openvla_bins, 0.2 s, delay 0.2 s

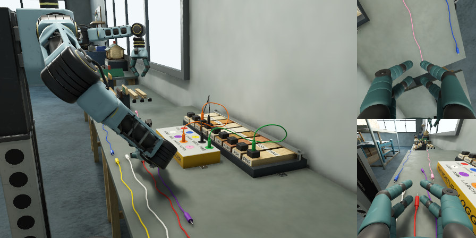R -120 93 1006, -33 1 94, 94 -11 33, 14, tips 19 -15 131, 19 15 131, -19 15 131, -19 -15 131. L -199 -233 1559, 1 98 19, -100 0 8, 14, tips 19 15 131, 19 -15 131, -19 -15 131, -19 16 131. Base. Camera 419, -2 -96 -27

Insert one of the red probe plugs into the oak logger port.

128 137 131 128 133 130 32 128 128 128 128 128 128 128 128 128 128 128 128 128 128 128 128 128 128 31 128 128 128 128 128 128 128 128 128 128 128 128 128 128 128
